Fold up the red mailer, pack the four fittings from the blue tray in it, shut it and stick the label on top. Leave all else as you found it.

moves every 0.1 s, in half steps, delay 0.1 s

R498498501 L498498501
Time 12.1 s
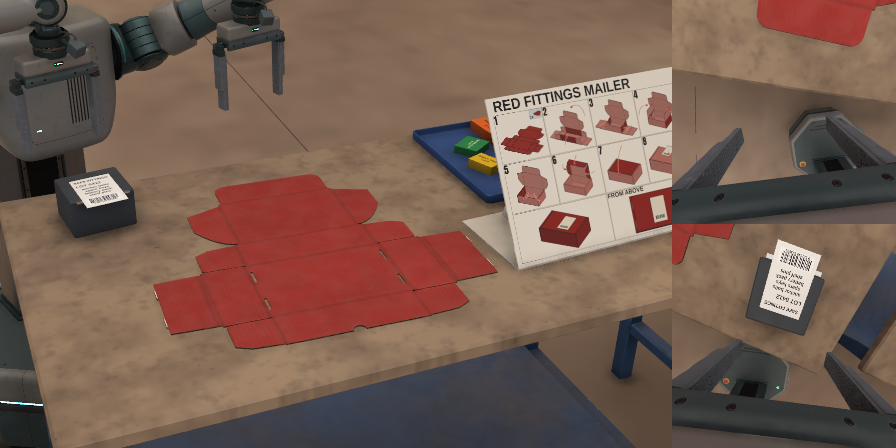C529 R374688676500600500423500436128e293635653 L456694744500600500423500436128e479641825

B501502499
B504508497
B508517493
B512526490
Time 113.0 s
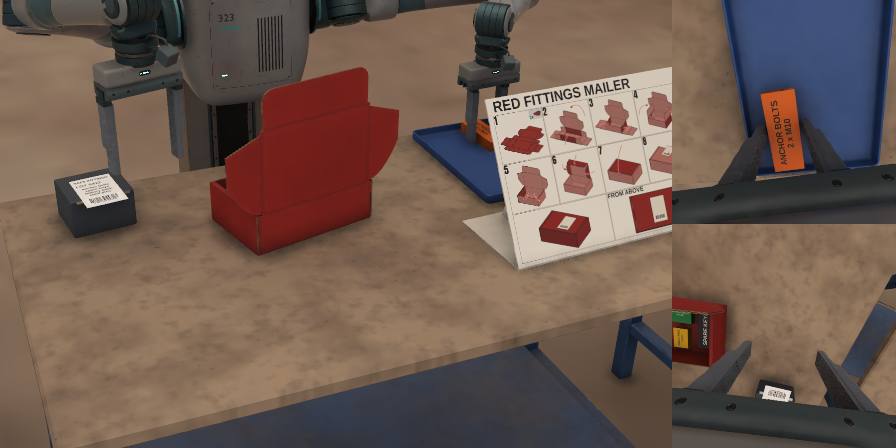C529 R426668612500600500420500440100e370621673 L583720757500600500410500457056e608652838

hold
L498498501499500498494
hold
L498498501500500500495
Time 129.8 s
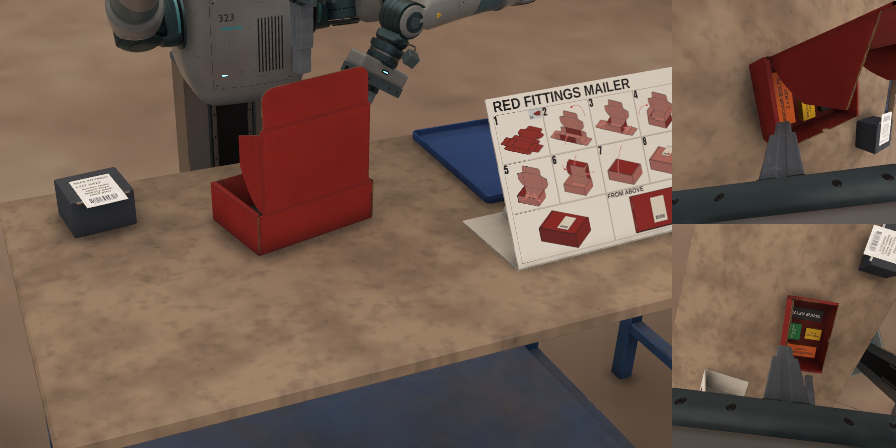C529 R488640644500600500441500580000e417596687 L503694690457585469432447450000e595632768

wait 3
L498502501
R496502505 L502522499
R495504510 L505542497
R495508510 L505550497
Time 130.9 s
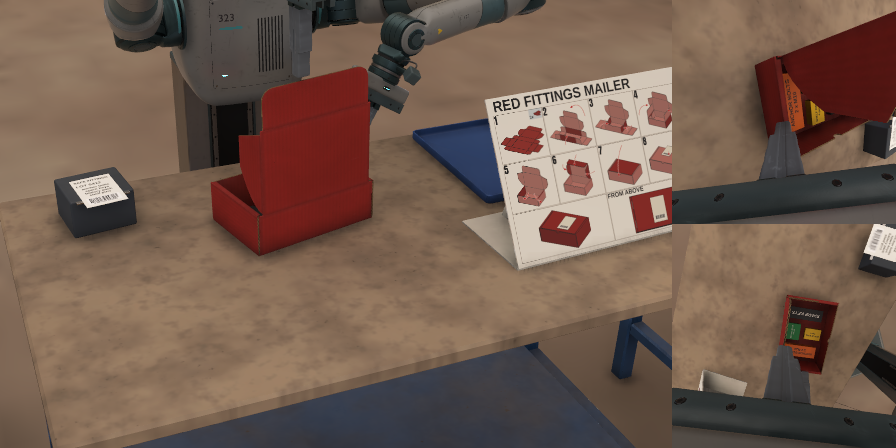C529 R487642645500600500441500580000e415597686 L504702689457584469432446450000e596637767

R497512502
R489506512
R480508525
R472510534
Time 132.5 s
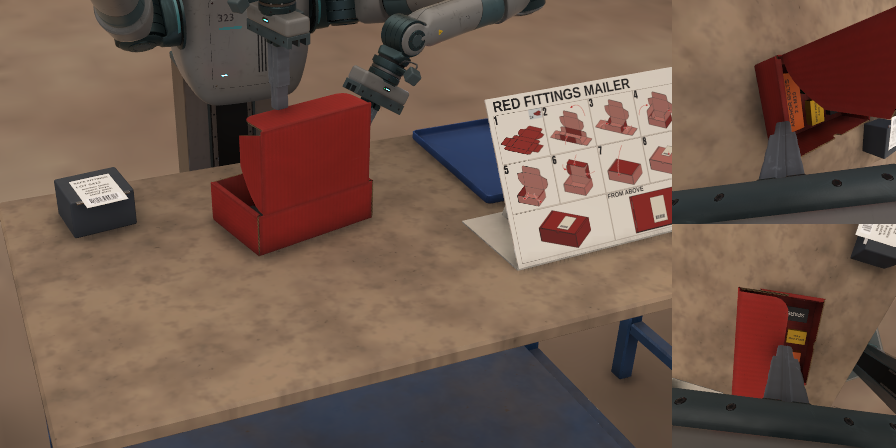C529 R477663659500600500441500580000e395600681 L504702689456584468432446450000e596638768

R509542485
R507528488
R503508493
R497460502
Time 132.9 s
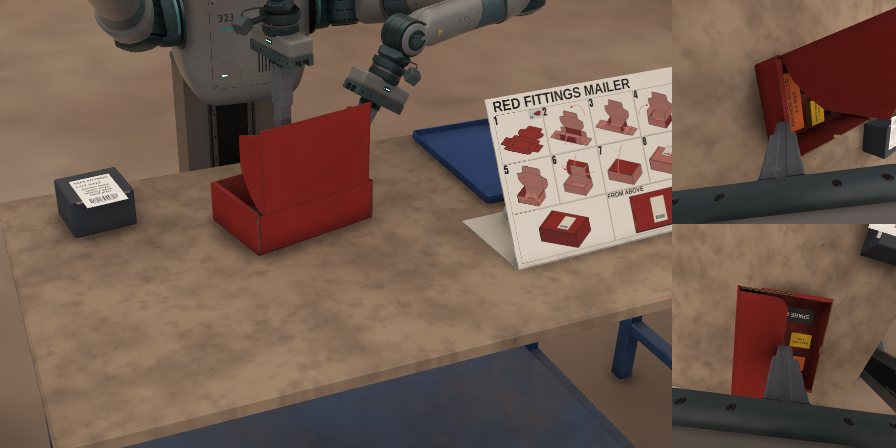C529 R479671657500600500440500580000e396604679 L504702689456584468432446450000e596638768

R493414507
R494382506e510454531
R499384498e522456531
R509414487
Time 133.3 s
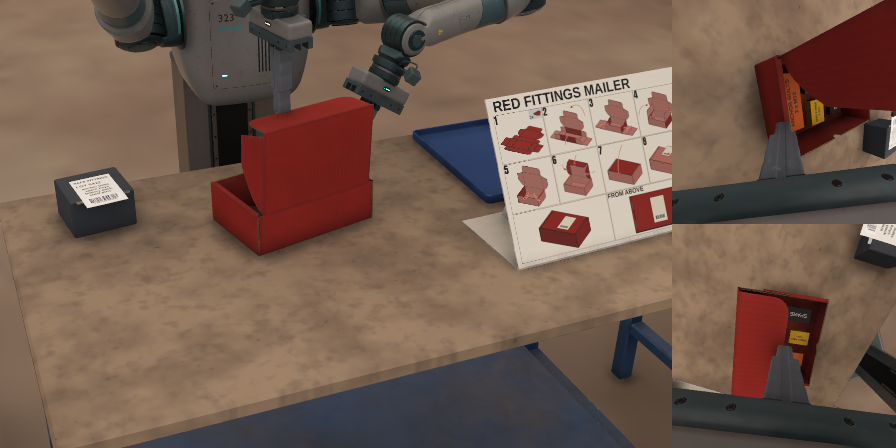C529 R478660657500600500441500580000e396600681 L504702689456584468432446450000e596638768

R519446474500500500540
R540474444500500500540
R559488417498500501540
R552498429498500501540
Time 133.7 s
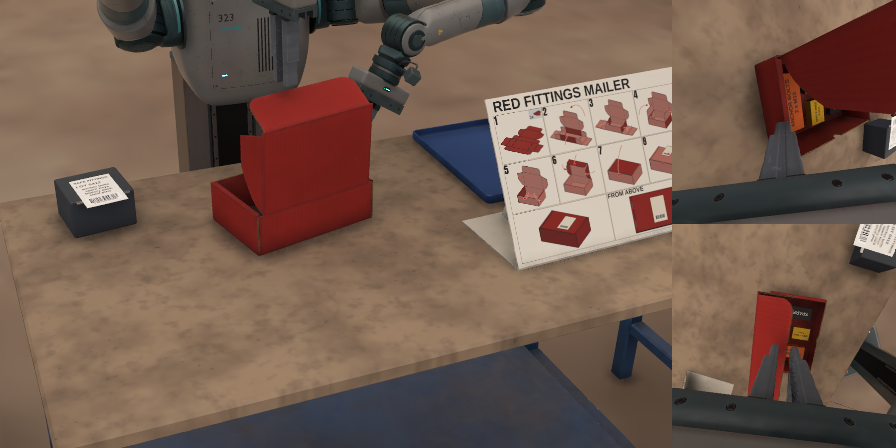C529 R481648653500600501441500580033e403597684 L504702689456584468432446450000e596638768

R531502459498500501540
R508500486497500499534
hold
R497498499499500498500
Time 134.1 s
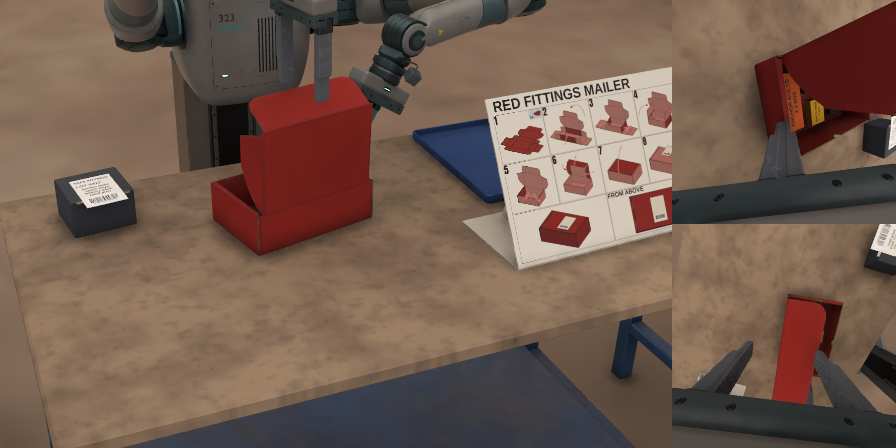C529 R488648644500600500441499580105e415600684 L504702689456584468432446450000e596638768

R498500501
hold
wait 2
R504504491
R510512482500502500500
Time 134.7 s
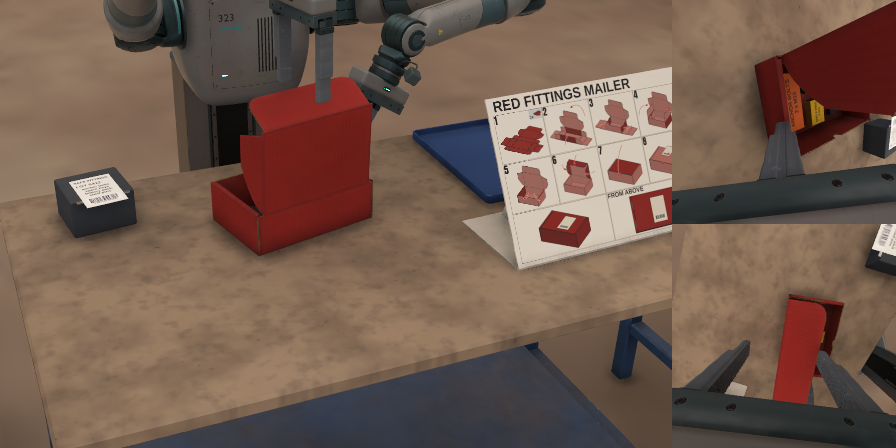C529 R488648644500600500441500580104e415600684 L504702689456584468432446450000e596638768

R509532485
R502550496
R494562506
R489564509500500500495e471516485
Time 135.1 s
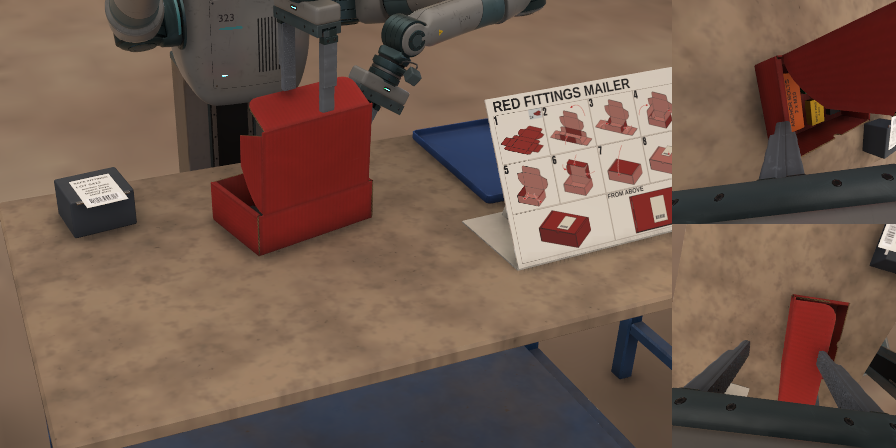C529 R490653642500600500441500581104e417603683 L504702689456584468432446450000e596638768

R489560512
R487554513500500500485
R485538517
R481524522499500498477
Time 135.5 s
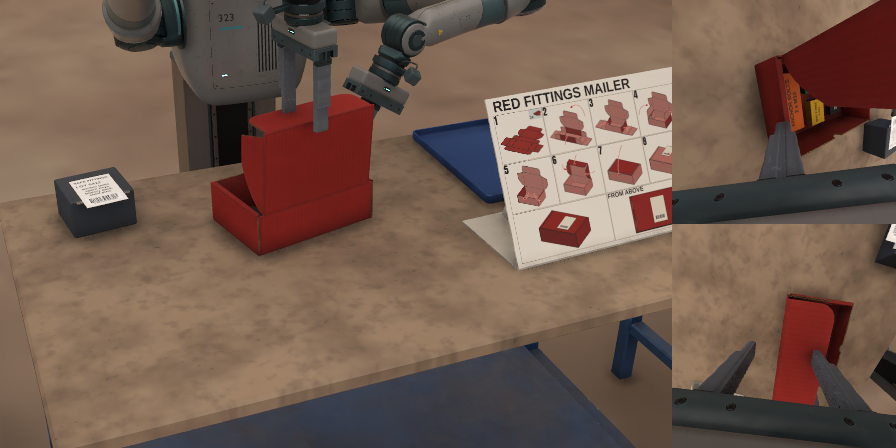C529 R488663644500600500441500581085e412605680 L504702689456584468432446450000e596638768

R474514531498500497500
R468512539495500496489
R460518552487500491500
R453528561480500487500
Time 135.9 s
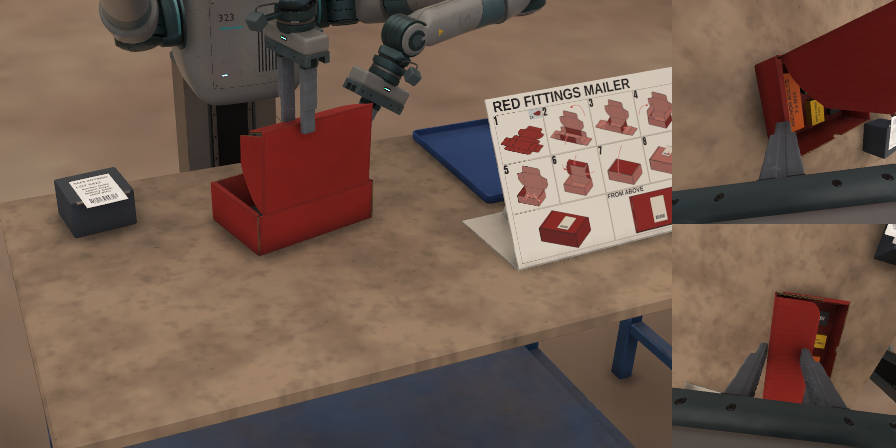C529 R485666649501600499441501581051e404604679 L504702689456584468432446450000e596638768

R451540564475500483500
R452550562474500481500e394488513
R456560557475500480500e408494511
R461566551475500480504
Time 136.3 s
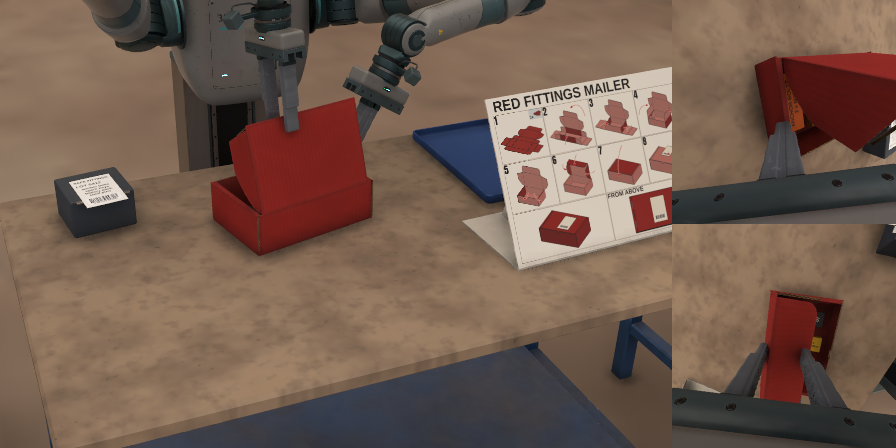C529 R477672659510598485442518580052e387601681 L504702689456584468432446450000e596638768

R466572543475500480500
R472576537474500481500
R479578527478500483500
R486576519481500486506
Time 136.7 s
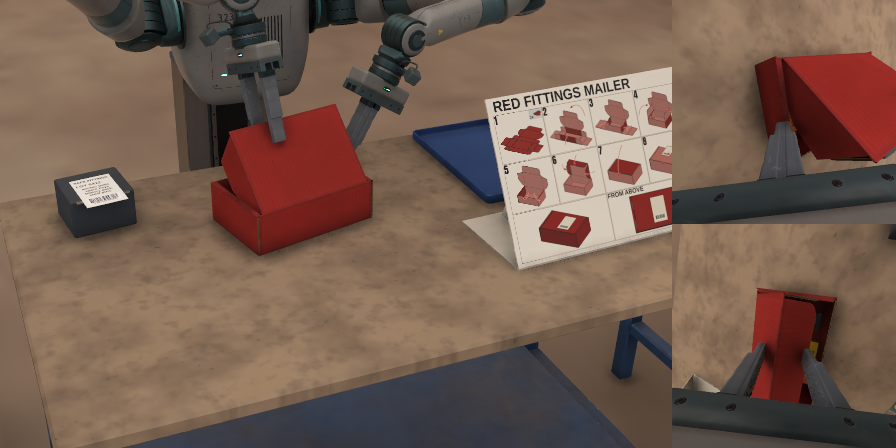C529 R471683666521593470445537575057e374601682 L504702689456584468432446450000e596638768

R494566509489500490500
R496550505495500496506
R491532513505500504500e507510493
R482518523514500510508e506498501
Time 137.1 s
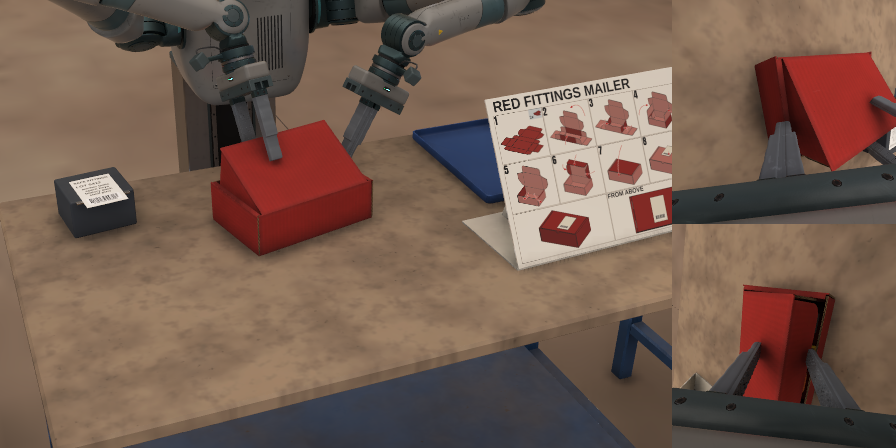C529 R469694669528588462448547571071e372606680 L504702689456584468432446450000e596638768

R475510532527500521500e511494502
R472508534539500527504e521498496
R475508532549500535500
R481508529555500538500
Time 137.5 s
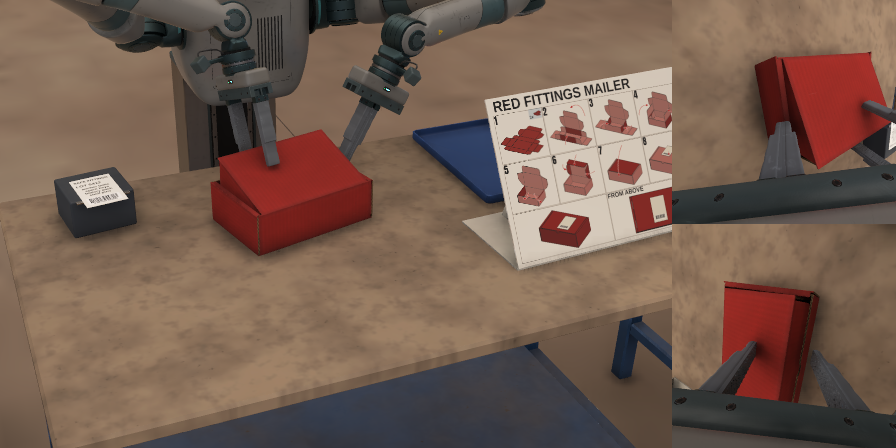C529 R466697673519594473444533576085e374605680 L504702689456584468432446450000e596638768

R486510523551500536500
R491514515545500530496
R495516510531500523500
R497518507521500515500
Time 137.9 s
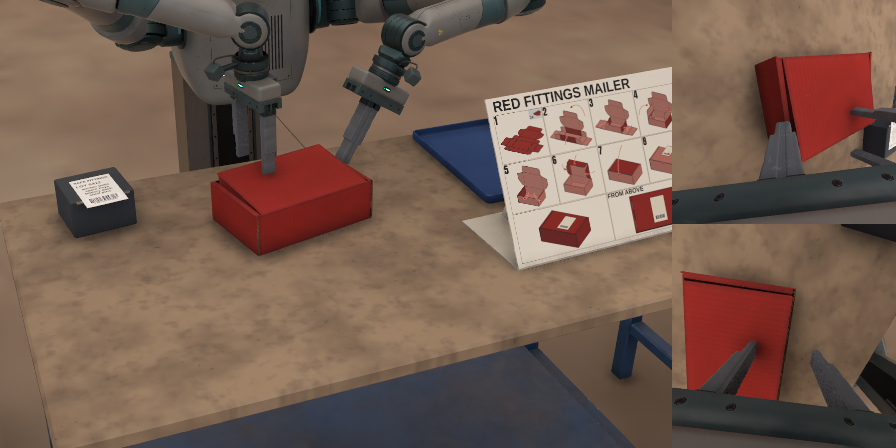C529 R464699677499600502441498581081e382609676 L504702689456584468432446450000e596638767

R498514504
hold
hold
R498450501e499476513 L513458513
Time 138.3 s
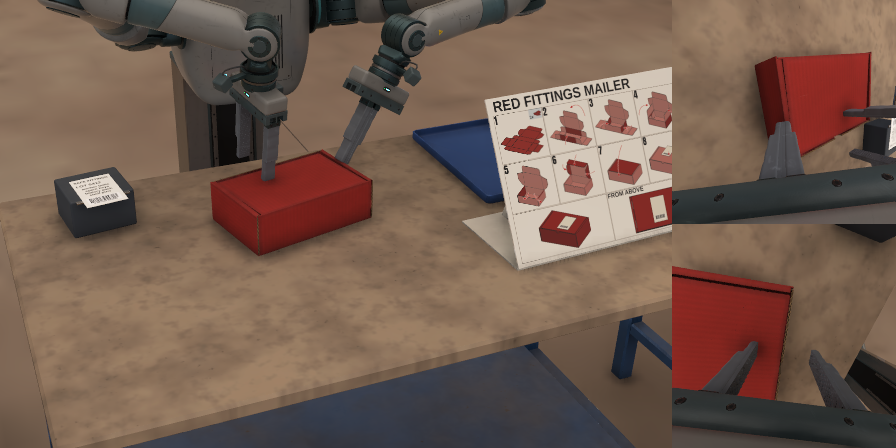C529 R463701678492599511442487580081e386612675 L504702689456584468432446450000e596638767

R493398500504502502500e492456524 L521412522503500493500
R470364491510514505500e474450531 L505386516515500476500
R441372485518528510497 L474398504531502456534e404394405
R412408470527544513500 L443430484543502442500e354410342
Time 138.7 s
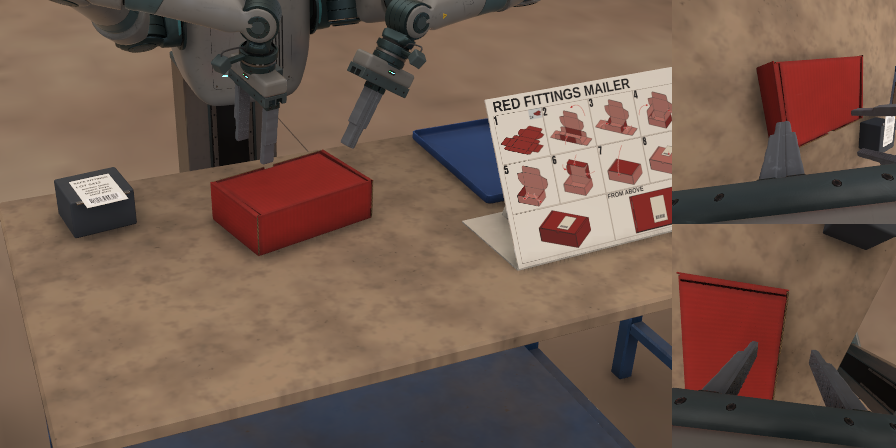C529 R463688677491599513443484581080e384606678 L507692691459586470431449449000e596631770

R393442459536552515500 L428450472548500434500e318422327
R383466454543560515494 L434466475542500440500
R374476455549566514500 L456476487527500461500
R366482453554574511493e407560493
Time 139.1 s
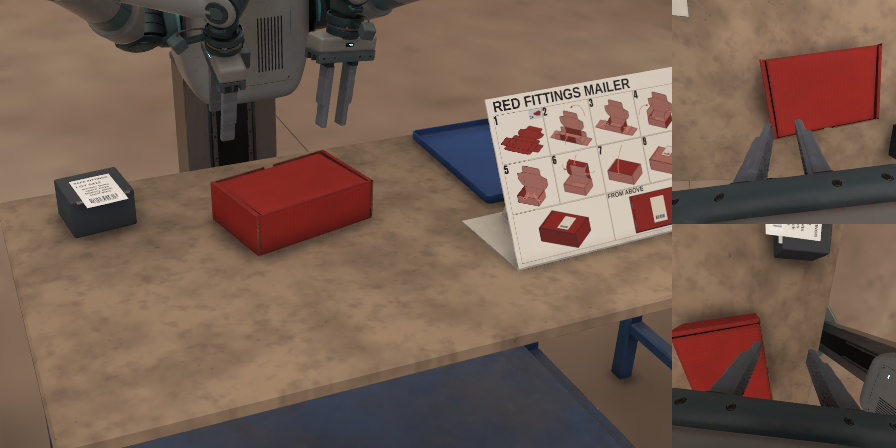C529 R447676671491594534470465588071e374606679 L497682687492600495420490441034e569616744

R366490450556576507500
R370500445557578499493 L503498505499500498500
R371514440557576492500
R371526435554576484493e399598510
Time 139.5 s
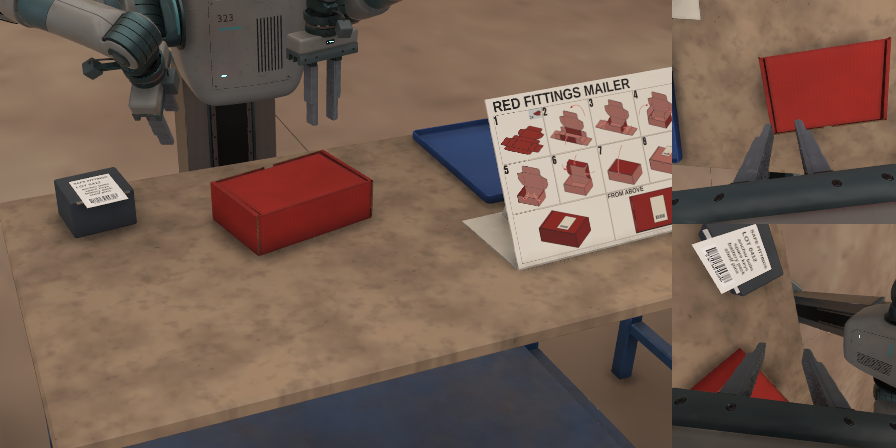C529 R424673662509577563509436577058e356618679 L495680687500600500419500441034e562613740

R374536436553574478500e405604515
R380542434547572473494e409616520
R384552434542570469500e420616523
R386560433538570466486
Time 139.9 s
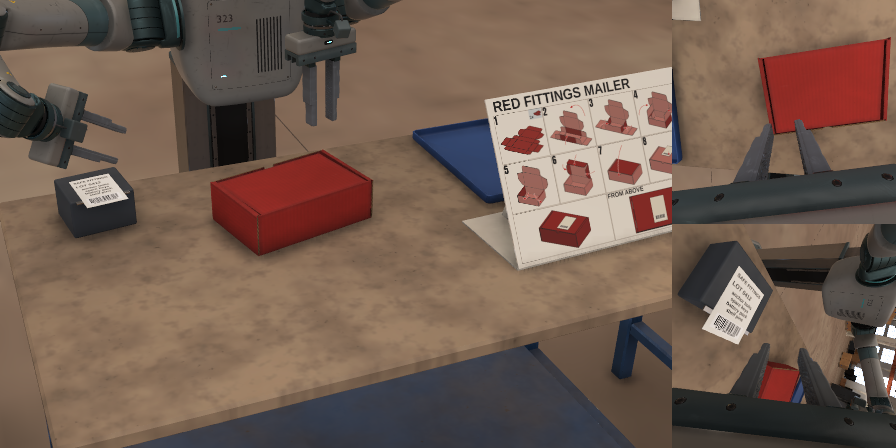C529 R402679651548551571528414543045e338635682 L495680687500600500419500441034e562613740

R387566430534568464500
R401560438527560468500
R435540461518538479500
R473516484506518491500
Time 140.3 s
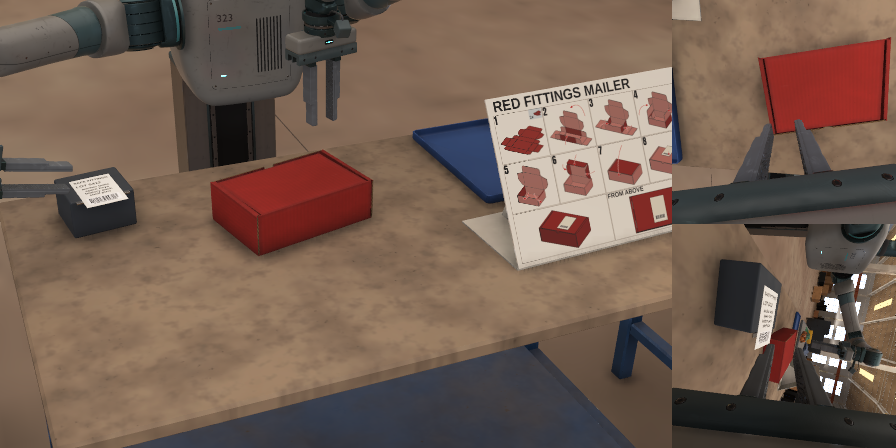C529 R383690638581524553520403514031e327653686 L495680687500600500419500441034e562613740

R497502499501504497500
R505498504
hold
hold
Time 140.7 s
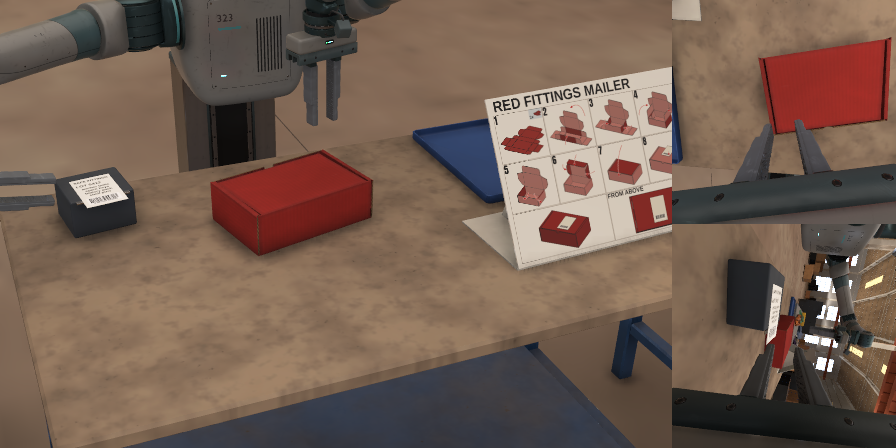C529 R379692636586519547517402509031e326657687 L495680687500600500419500441034e562613740

hold
R505496504 L502498503
R509494506 L503498505
hold
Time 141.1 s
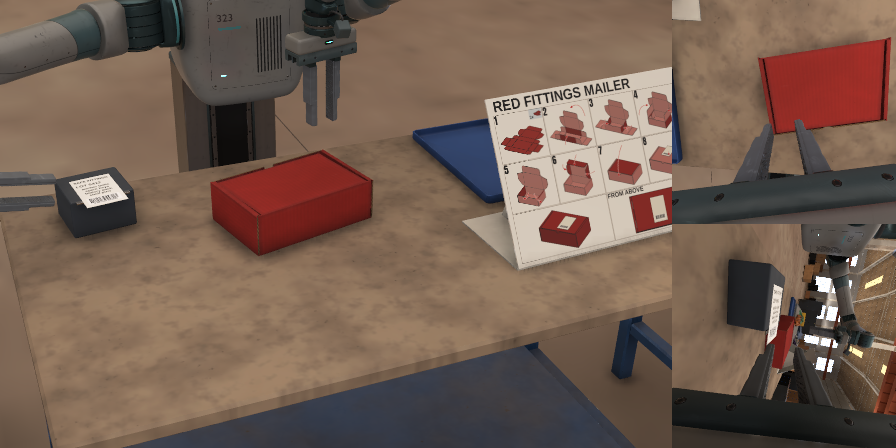C529 R379692636586519547517402509031e326657687 L495680687500600500419500441034e562613740

hold
hold
R517526513
R534550523
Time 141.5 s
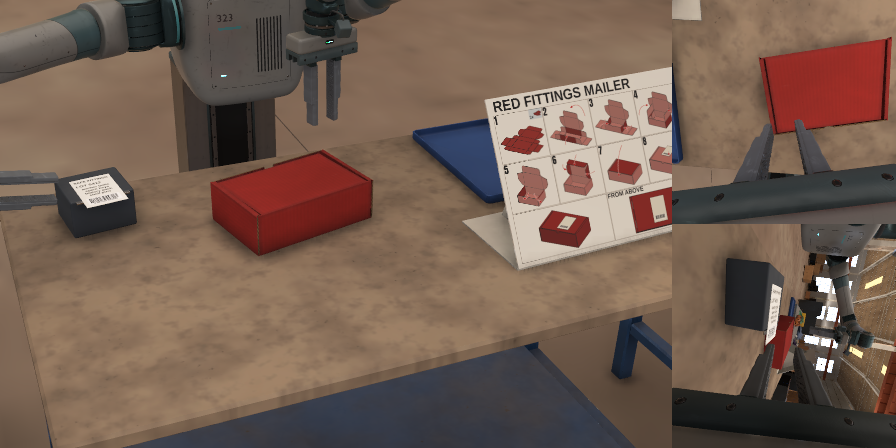C529 R380692636586519548517402509031e325657687 L495680687500600500419500441034e562613740

R551558532
R556544536
R559526536
R555516534
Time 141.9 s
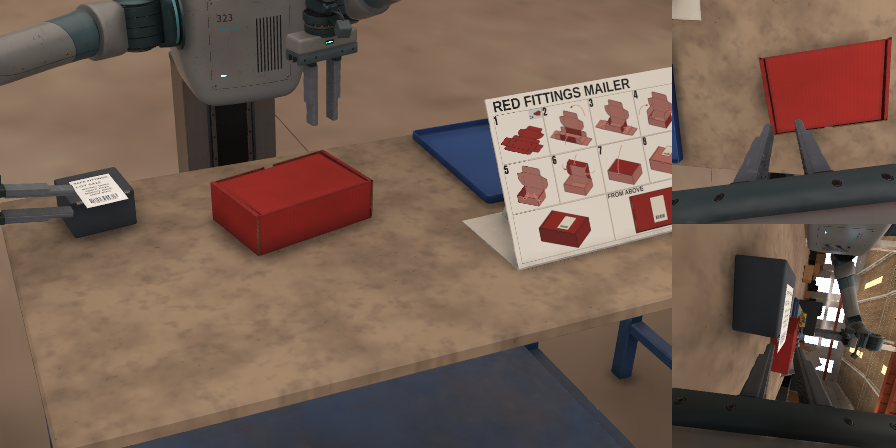C529 R387700640586519548516402509031e323659689 L495680687500600500419500441034e562613740

R538508523
R520502513498500501470
hold
hold
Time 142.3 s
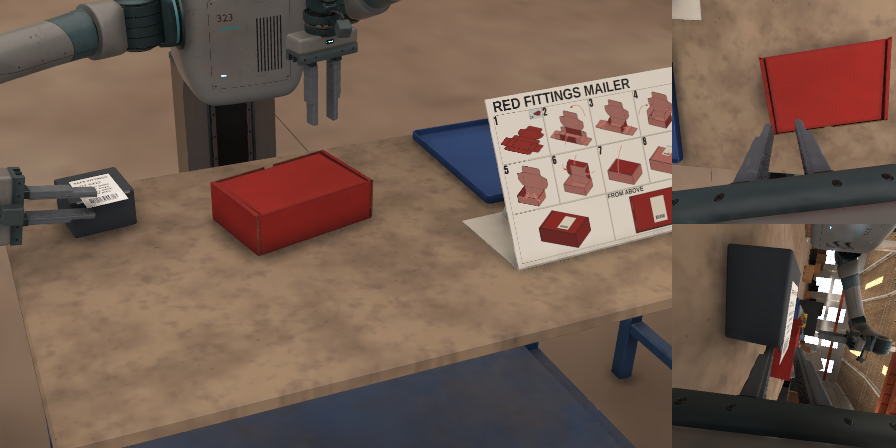C529 R394703645586519548517402509027e321659691 L495680687500600500419500441034e562613740

R501492502500500500500
hold
hold
R501494502
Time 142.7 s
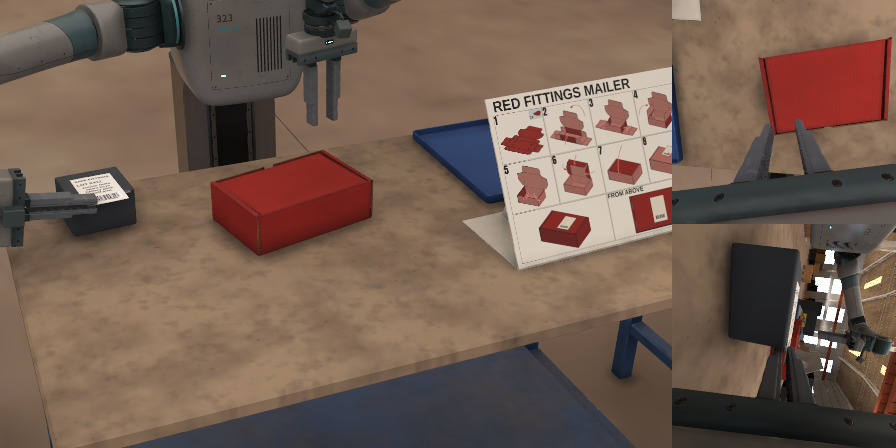C529 R394703645586518548516402509007e321659691 L495680687500600500419500441034e562613740

hold
hold
hold
hold
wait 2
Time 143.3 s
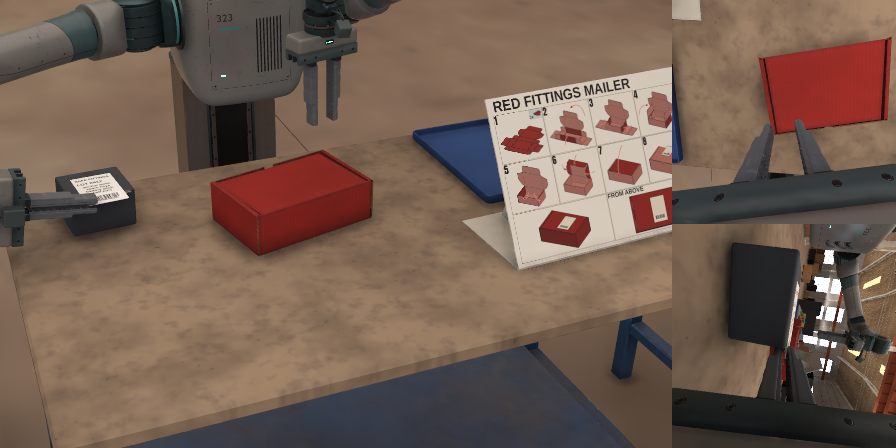C529 R394703645586518548516402509007e321659691 L495680687500600500419500441034e562613740

hold
hold
hold
hold
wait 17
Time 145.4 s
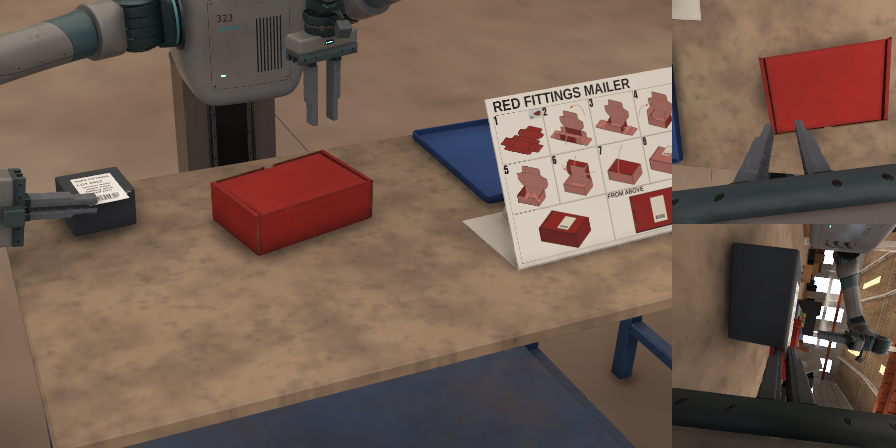C529 R394703645586518548515402509007e321659691 L495680687500600500419500441034e562613740

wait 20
R501492502
R501478502
R499458503
R498430501
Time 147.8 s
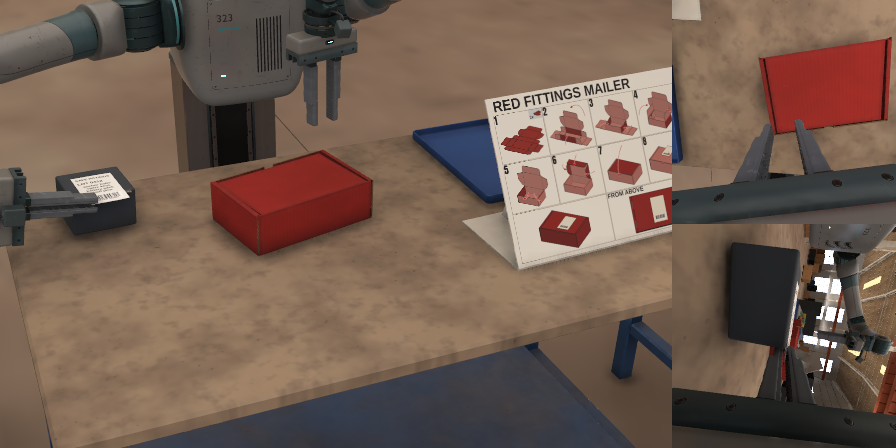C529 R395702645586518548516402509006e321659691 L495680687500600500419500441034e562613740

R504412502
R530396507
R560386509502498499500
R600394515502496499500
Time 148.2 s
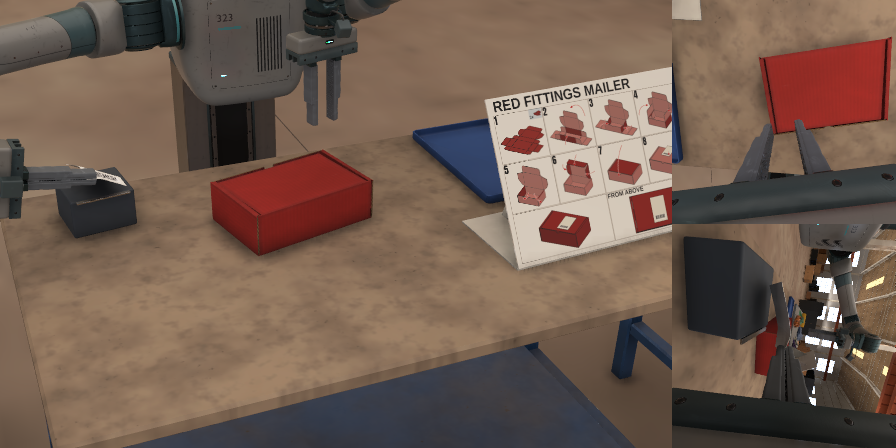C529 R397688645586520548517402510000e318655693 L495680687500600500419500441034e562613740

R633412519500494500500e537464469
R654436523500494500500e553462457
R663454522500494500500
R666472522500494500500
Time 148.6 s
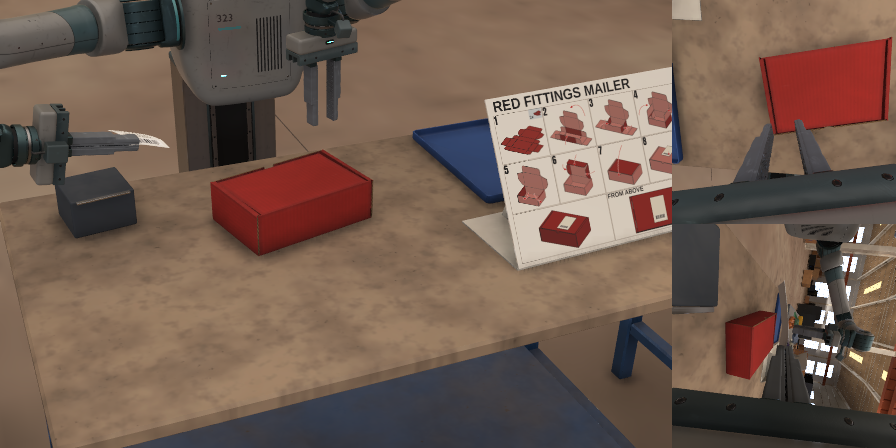C529 R419674647584520551517402510000e323649690 L495680687500600500419500441034e562613740

R669486523500494500500
R669504523500494500500e595494437
R669518523500494500500e603496439
R666536522499496498500e611506439
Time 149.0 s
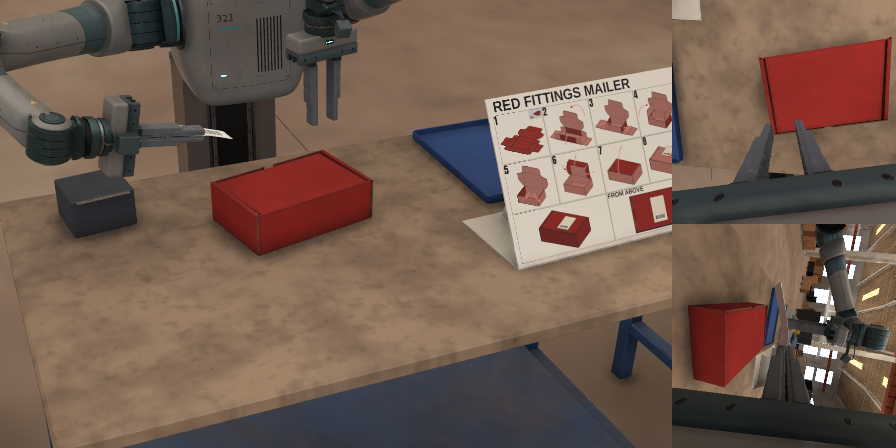C529 R447672651582520554517402511000e336645681 L495680687500600500419500441034e562613740

R663550522499496498500e617516442
R658564520500496500500
R647568518500496500500
R604552514
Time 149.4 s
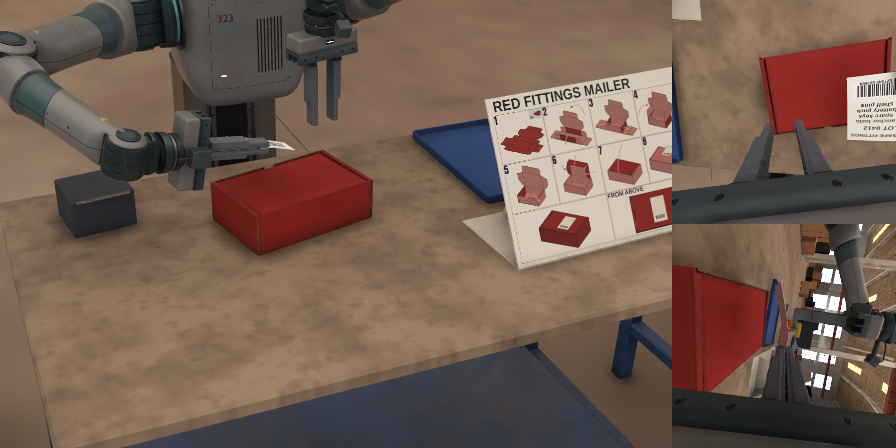C529 R474680654580519557516402511000e355647671 L495680687500600500419500441034e562613740

R556528509
hold
R499500503
hold
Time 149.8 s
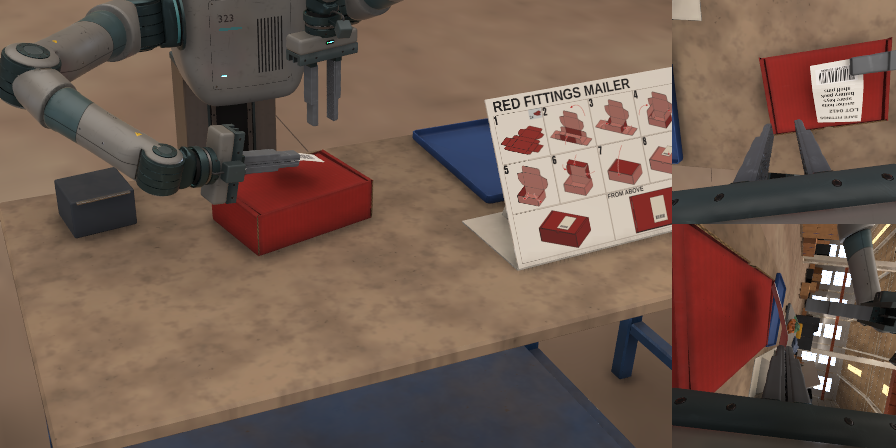C529 R484685656579519558515402511000e365651667 L495680687500600500419500441034e562613740

hold
hold
hold
R500498500
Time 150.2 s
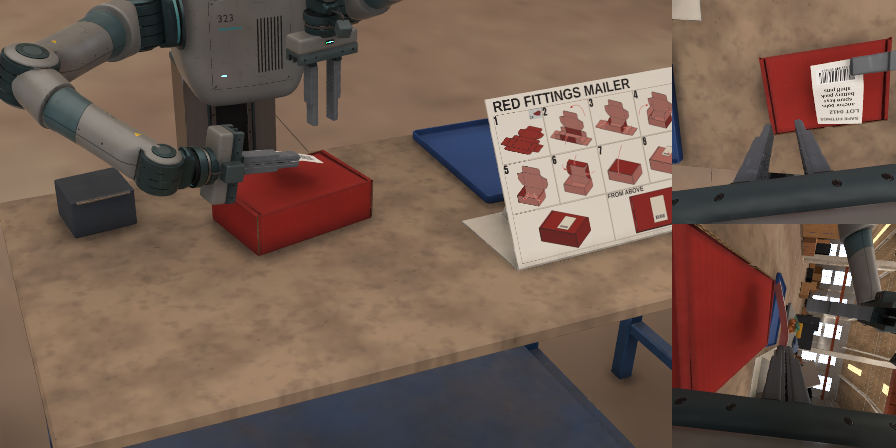C529 R484685655579519558516402511000e365651667 L495680687500600500419500441034e562613740

hold
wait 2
R500498504
hold
R502510503 L485506491
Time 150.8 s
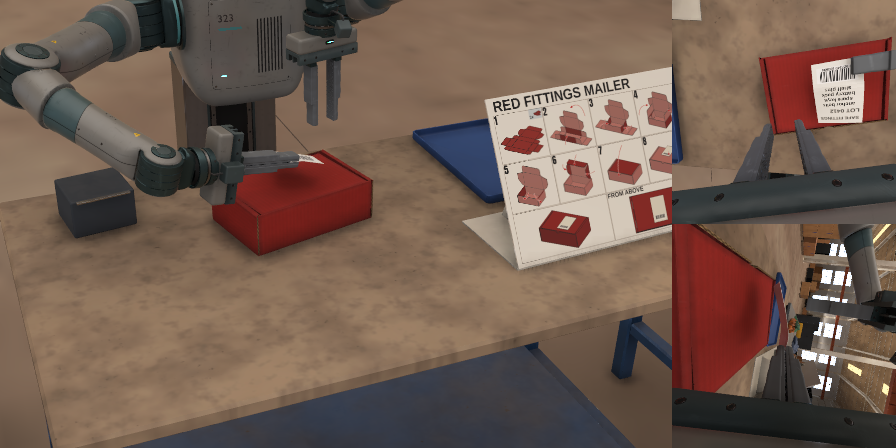C529 R484685655579519558516402511000e365651667 L495680687500600500419500441034e562613740

R503530501 L453520468
R505548497500498500500 L423534447501500502500
R503554493 L407542432
R503550493e525528494 L415556438e416538435
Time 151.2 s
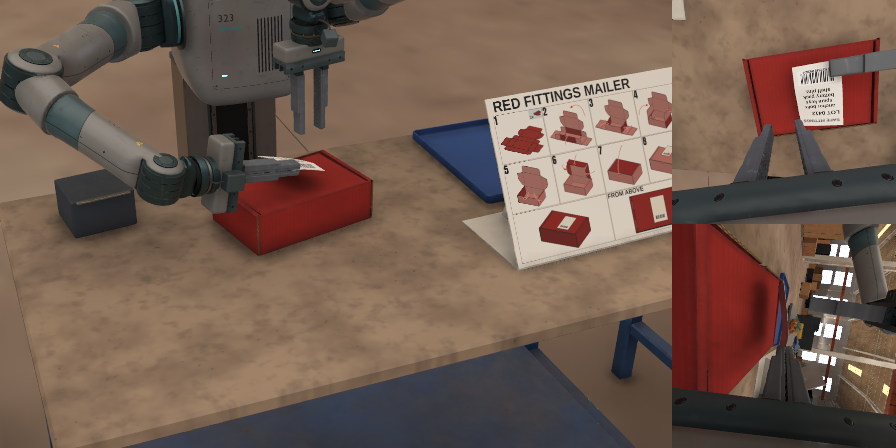C529 R484691655579519558515402511000e366653667 L487684681500600501419500441034e556615735

R503544498e520524494 L435574454e436542448
R504532500e517516496 L459582474
R504520502 L481570489
L493550497
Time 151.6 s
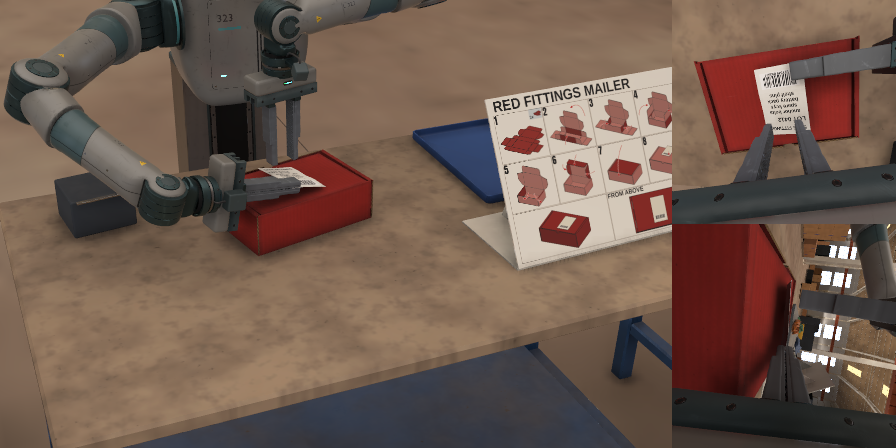C529 R485698654579519558515402511000e369657666 L476696673500600501419501441034e544621725

L499532503
L500522504
hold
hold
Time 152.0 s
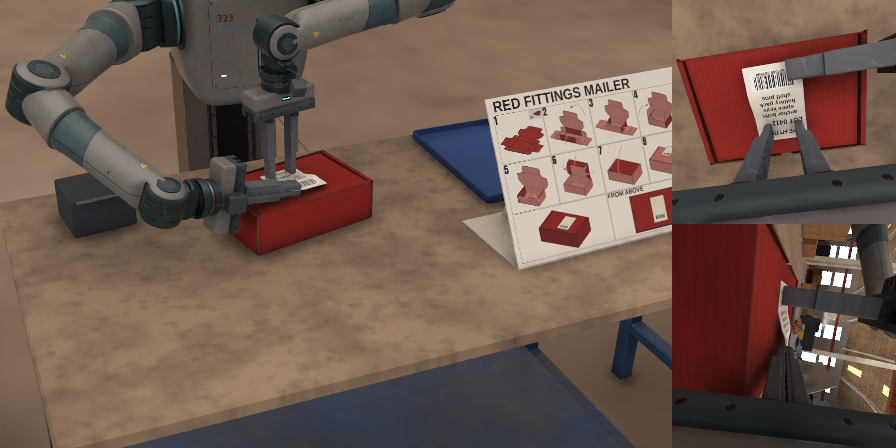C529 R485699654579519558515402511000e369658666 L476702673500600500419500441034e543625724

L501504502
hold
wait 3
R502496503
hold
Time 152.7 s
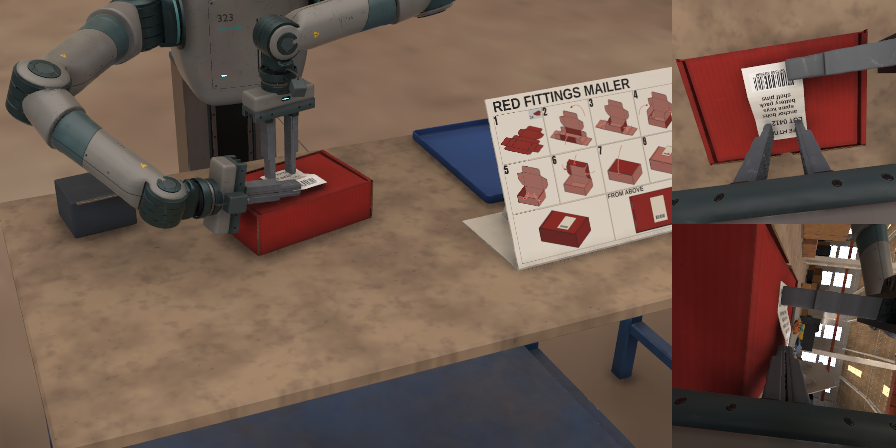C529 R485699654579519558515402511000e369658666 L476702673500600500419500441034e543625724

hold
hold
hold
R502494503500500500513
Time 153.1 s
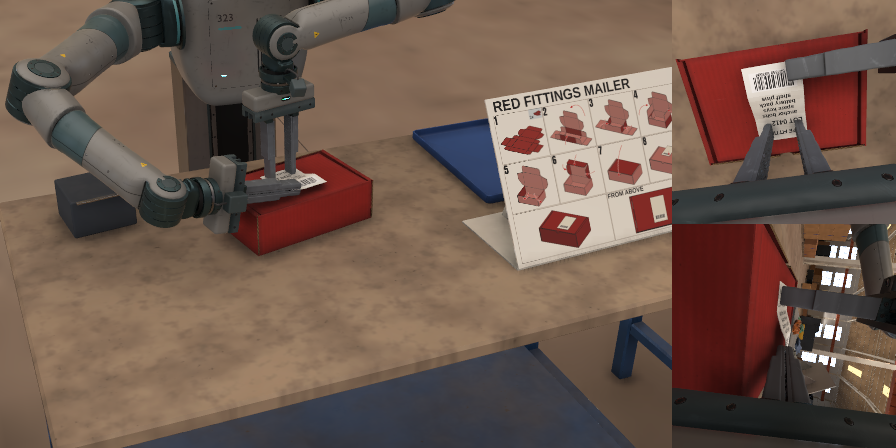C529 R485699654579519558515402511000e369658666 L476702673500600500419500441034e543625724

R501492502
R498488501
R491490496
R472486482
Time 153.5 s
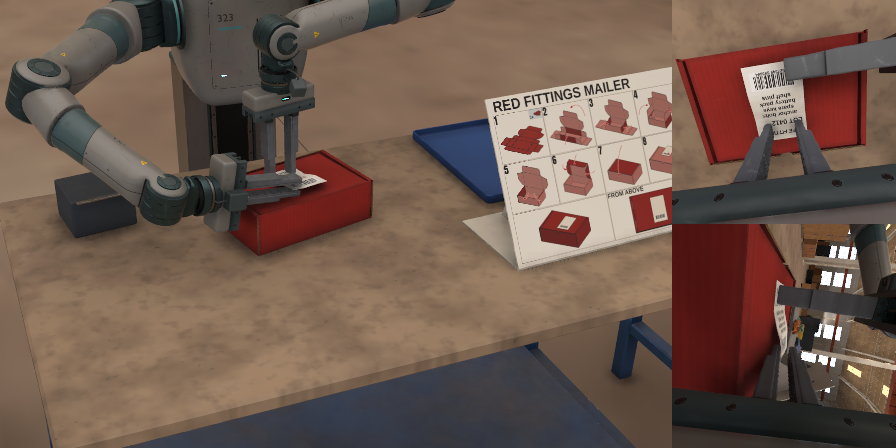C529 R485697654579519558515402511013e369657666 L476702673500600500419500441034e543625724

R453484468 L503502501
R440482458 L504490500
R433478455 L507476496
R422460452 L517476482
